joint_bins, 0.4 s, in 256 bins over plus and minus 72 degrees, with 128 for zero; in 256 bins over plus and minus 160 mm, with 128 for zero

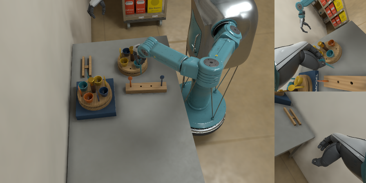R joints 87 38 -67 69 69 -65 10, 673 -255 138, -1 0 -100, 95 32 -1, 44, tips 15 17 125, 21 76 126, 5 76 125. L joints 125 58 -116 112 114 -47 -22, 469 185 166, 0 0 -100, -40 92 0, 1, tips 16 -39 124, 21 -55 125, 4 -55 125. Torso joints 277. Base. Camera 576 1094 1170, -5 -58 -81, -99 12 -2

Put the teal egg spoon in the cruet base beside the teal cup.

128 128 128 128 128 128 128 119 128 128 128 128 128 128 128 128 128 134 112 120 128 101 139 183 0 128 128 128 128 128 128 128 128 128 128 128 128 128
